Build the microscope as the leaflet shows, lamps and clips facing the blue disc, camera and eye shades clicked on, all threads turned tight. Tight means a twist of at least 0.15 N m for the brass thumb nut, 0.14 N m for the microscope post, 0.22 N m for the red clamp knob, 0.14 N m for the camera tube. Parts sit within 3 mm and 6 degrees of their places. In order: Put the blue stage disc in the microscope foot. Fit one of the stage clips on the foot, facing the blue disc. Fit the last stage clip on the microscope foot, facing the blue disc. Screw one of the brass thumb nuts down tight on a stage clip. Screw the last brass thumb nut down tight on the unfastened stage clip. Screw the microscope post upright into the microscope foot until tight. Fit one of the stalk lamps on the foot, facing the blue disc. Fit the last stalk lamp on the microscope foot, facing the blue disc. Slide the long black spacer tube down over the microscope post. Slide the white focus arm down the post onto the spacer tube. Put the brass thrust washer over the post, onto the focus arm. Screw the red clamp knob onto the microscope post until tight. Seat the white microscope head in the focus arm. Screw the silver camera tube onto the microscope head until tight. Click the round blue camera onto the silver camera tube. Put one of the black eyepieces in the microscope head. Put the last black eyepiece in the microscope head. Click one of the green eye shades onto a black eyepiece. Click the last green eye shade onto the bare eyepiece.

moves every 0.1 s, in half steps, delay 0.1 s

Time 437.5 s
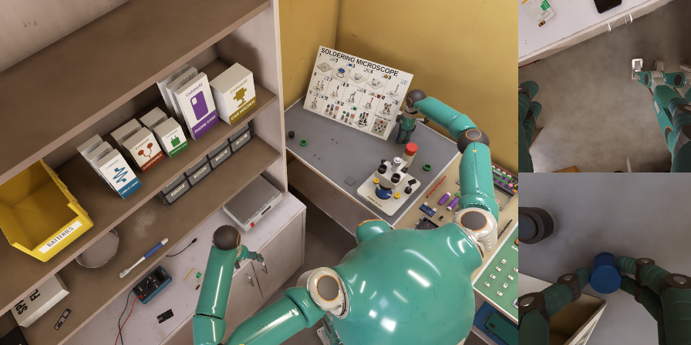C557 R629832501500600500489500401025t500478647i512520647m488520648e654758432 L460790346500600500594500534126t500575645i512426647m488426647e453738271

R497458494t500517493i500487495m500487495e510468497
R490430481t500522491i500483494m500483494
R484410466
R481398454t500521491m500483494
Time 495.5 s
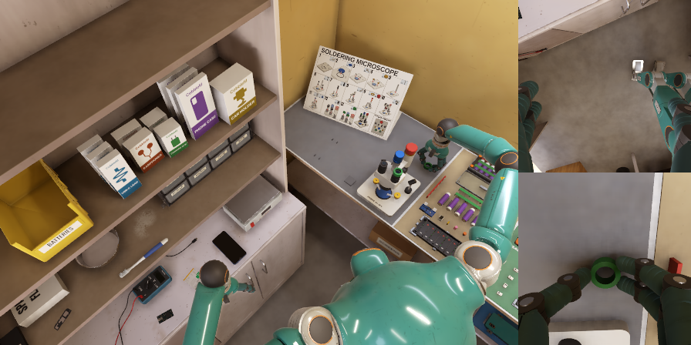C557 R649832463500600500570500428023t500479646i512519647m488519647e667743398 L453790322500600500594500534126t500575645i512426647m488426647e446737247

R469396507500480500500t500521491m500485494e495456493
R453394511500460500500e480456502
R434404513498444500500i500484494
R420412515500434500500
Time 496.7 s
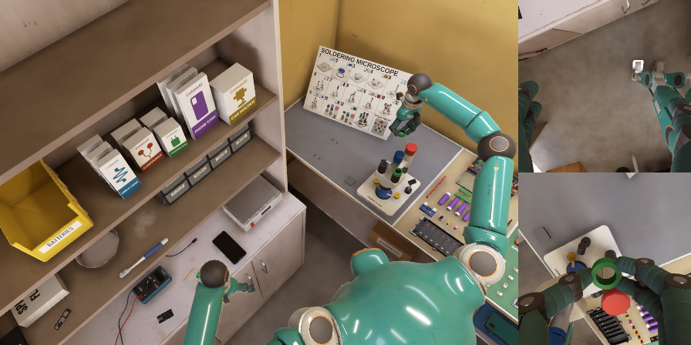C557 R609777465501600500591499541021t500480645i512519646m488518646e647724402 L453790322500600500594500534126t500575645i512426647m488426647e446737247

R454428427500428500500
R457434419500430500500
R459448419500440500500
R460470423498450500500
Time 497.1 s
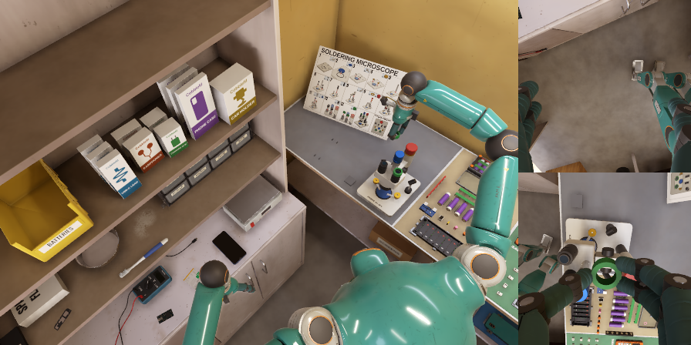C557 R598762450501600502557498582021t500480645i512519646m488518646e649716397 L453790322500600500594500534126t500575645i512426647m488426647e446737247

R469508438498464502500
R479544457498476502500e514506498
R490574477498488500500e514516504
R497588490e513526507
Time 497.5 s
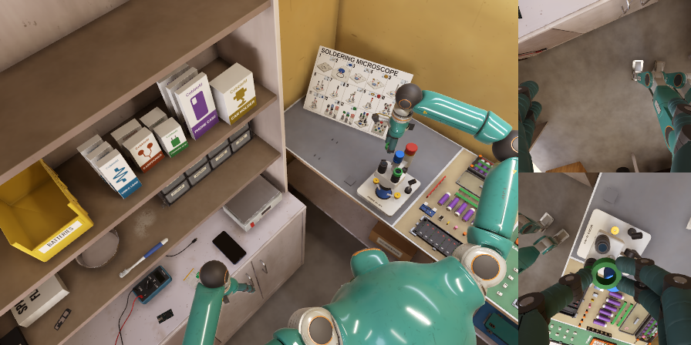C557 R591763436500600501530499595021t500480645i512519646m488518646e652715396 L453790322500600500594500534126t500575645i512426647m488426647e446737247

R500576498
R500548500
R500528500
hold
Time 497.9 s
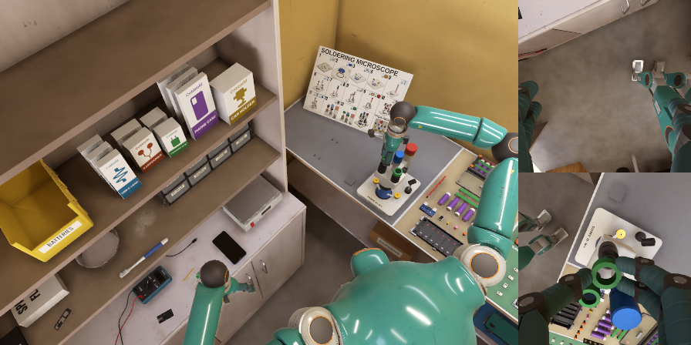C557 R590778435501600501529499596021t500480645i512519646m488518646e654720397 L453790322500600500594500534126t500575645i512426647m488426647e446737247

hold
hold
R500502502
R501502506
R501504506
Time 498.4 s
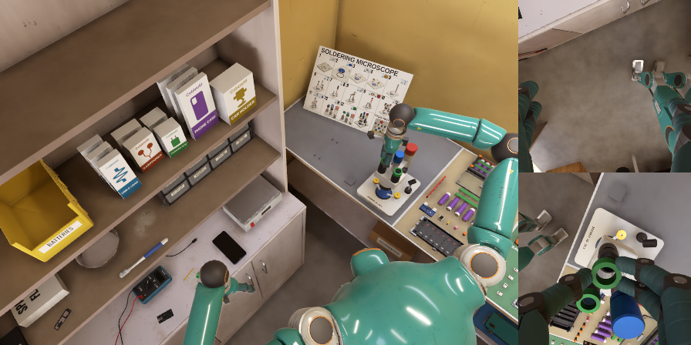C557 R590780435500600501529499596021t500480645i512519646m488518646e654720397 L453790322500600500594500534126t500575645i512426647m488426647e446737247

R502504504
R500506502
R500506502
R500508500
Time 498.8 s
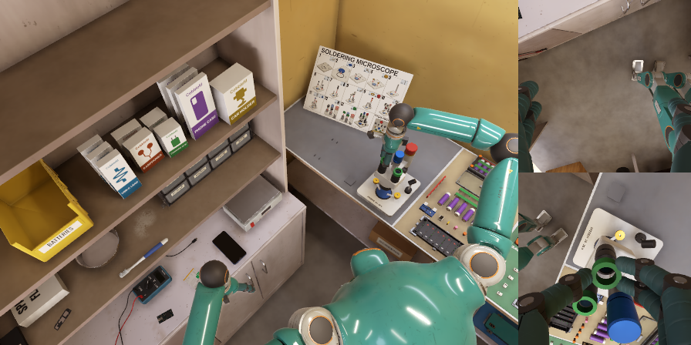C557 R590781436500600501529499596021t500480645i512519646m488518646e654721398 L453790322500600500594500534126t500575645i512426647m488426647e446737247

R500508500
R500508500
R500508500
R500508500
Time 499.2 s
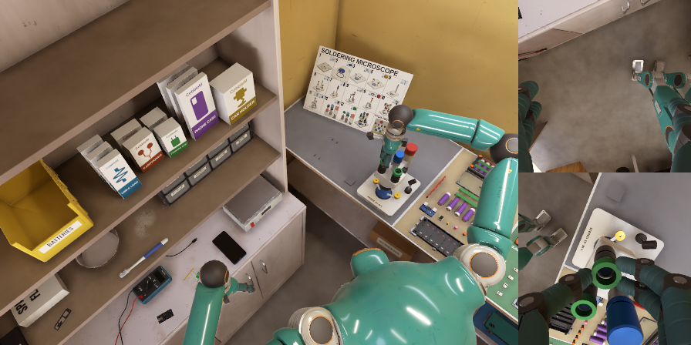C557 R590782436501600501529499596021t500480645i512519646m488518646e654722398 L453790322500600500594500534126t500575645i512426647m488426647e446737247

R500508500
R500508500
R500508500
hold
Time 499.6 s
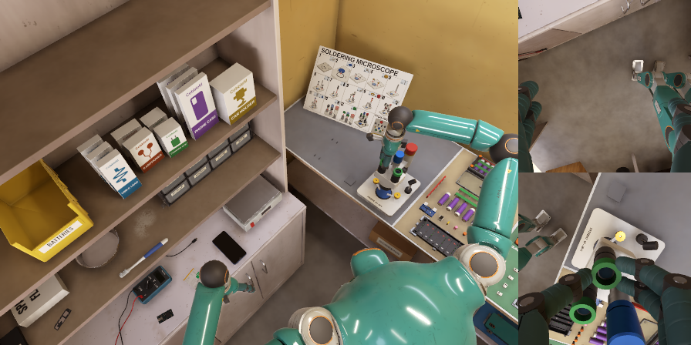C557 R590784436500600501529499596021t500480645i512518646m488518646e654722398 L453790322500600500594500534126t500575645i512426647m488426647e446737247

hold
R500506500t500524489i500481492m500482493
R500508500t500532482i500474488m500475489
R500512500t500533482i500473488m500474489
R500516500t500533482
R500518500i500473488
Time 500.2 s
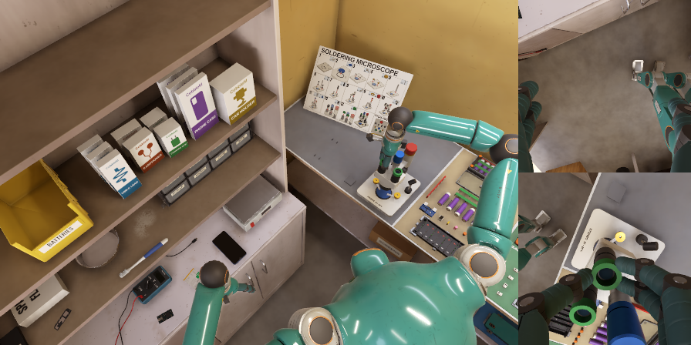C557 R590784436500600501529499596020t500481644i512518646m488518646e654722398 L453790322500600500594500534126t500575645i512426647m488426647e446736247

R502522500
R502526500
R502530500
R502532500
R500502504500500500500 L500500504
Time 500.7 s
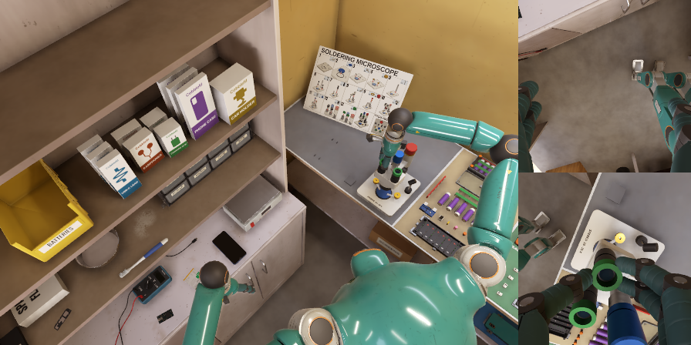C557 R590785436500600502529498596020t500482644i512518646m488519645e654723398 L453790321500600500594500534126t500575645i512426647m488426647e446736247

R502500502498500500500
hold
hold
hold
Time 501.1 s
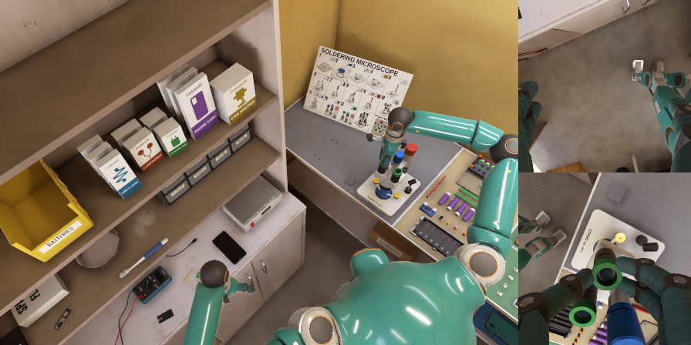C557 R590784436500600501529499596020t500482644i512518646m488519646e654723399 L453790322500600500594500534126t500575645i512426647m488426647e446737247

Rm500473488
hold
R502504500
R502502500
R502500500
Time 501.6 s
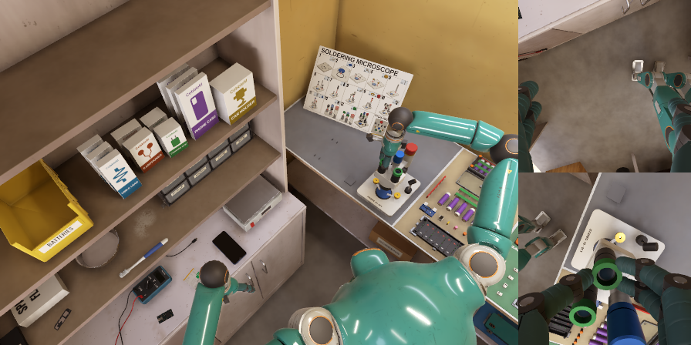C557 R590784436500600502529499596020t500482644i512518646m488519646e654723398 L453790322500600500594500534126t500575645i512426647m488426647e446737247

R500502498498496500500
R500502498498494500500
R500502498500494500500
R500502498500492500500
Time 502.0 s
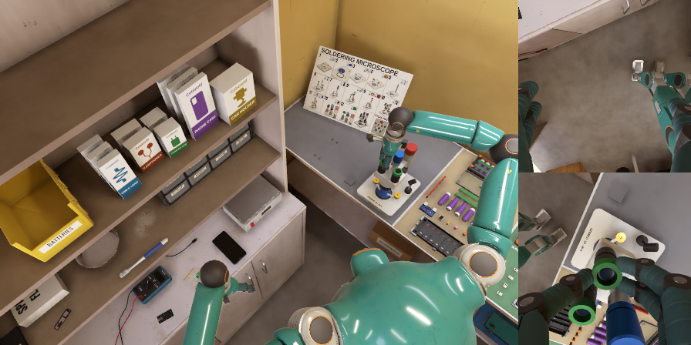C557 R590784436500600501526499597020t500482644i512519646m488519646e654723398 L453790322500600500594500534126t500575645i512426647m488426647e446737247

R500502496500492500500
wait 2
Rt500531483i500474488m500474488
Rt500516494i500487496m500487496
R500500500t500499500i500500501m500500501
Rt500498500i500501500m500501500
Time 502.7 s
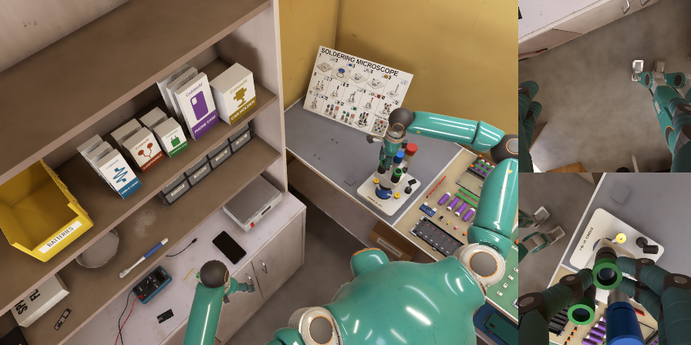C557 R590784436500600502522498598020t500481644i512519646m488519646e655723398 L453790322500600500594500534126t500575645i512426647m488426647e446737247

Rt500498500i500502500m500502500
Rt500497499i500503499m500503499
Rt500498500
Ri500503500m500503500
hold
Rt500498500i500502500
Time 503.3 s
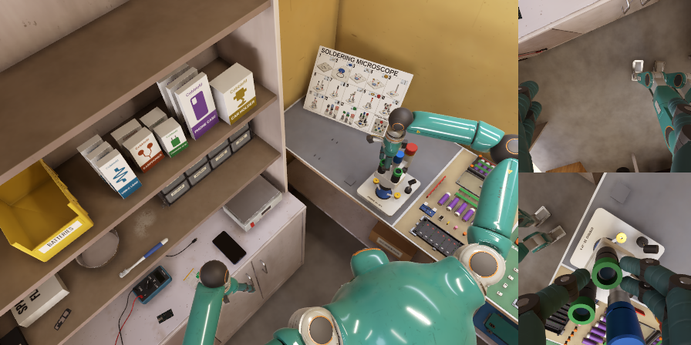C557 R590784436500600501522499598030t500477644i512524646m488524646e655723398 L453790322500600500594500534126t500575645i512426647m488426647e446737247

Rt500498501m500501500
Rt500498501i500501500m500501500
Rt500498501
R500486500m500501500
R500466500
R500434500
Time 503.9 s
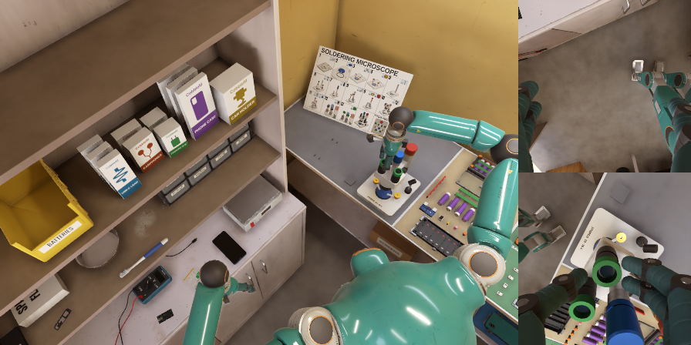C557 R590782436500600501522499598034t500474645i512525646m488525646e655723398 L453790322500600500594500534126t500575645i512426647m488426647e446737247

R500406496
R504396484e494458481
R507404471
R515424455
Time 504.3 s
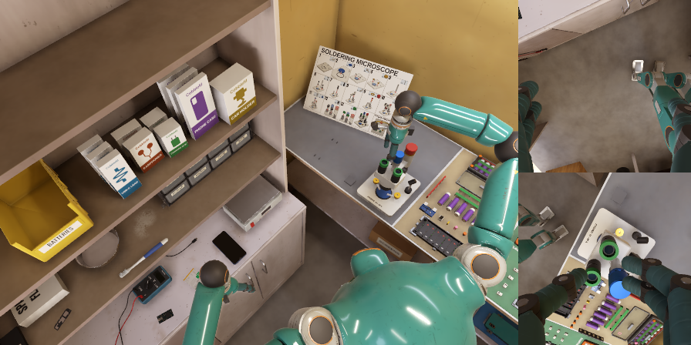C557 R591762433500600501522499598034t500474645i512525646m488525646e654716395 L453790322500600500594500534126t500575645i512426647m488426647e446736247

R520452444
R523480434
R522512430
R522540428
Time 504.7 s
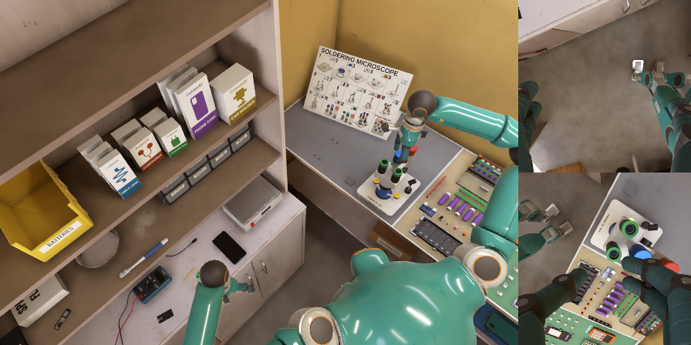C557 R595754420500600502522498597034t500474645i512525646m488525646e660712390 L453790322500600500594500534126t500575645i512426647m488426647e446736247

R522564430e547512475
R518564442
R515548457
R509528477498500500500
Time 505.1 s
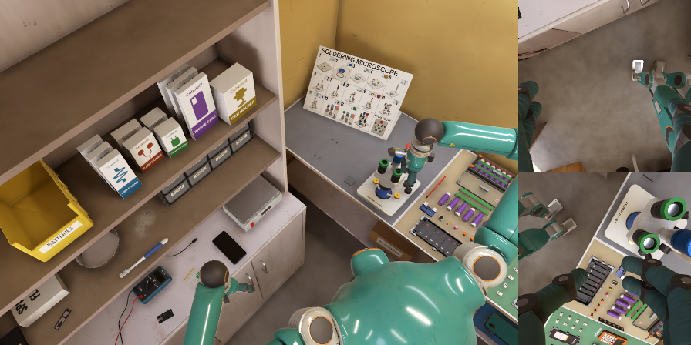C557 R599766407500600502522498598034t500474645i512525646m488525646e669715385 L453790322500600500594500534126t500575645i512426647m488426647e446736247

R503512492
hold
hold
hold
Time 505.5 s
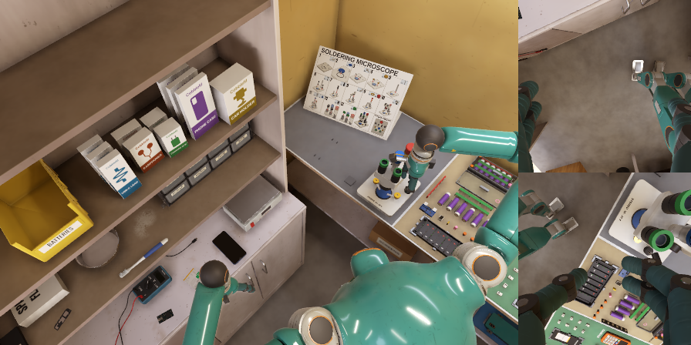C557 R600769405500600501522499598034t500474645i512525646m488525646e671716384 L453790322500600500594500534126t500575645i512426647m488426647e446736247

hold
hold
hold
hold
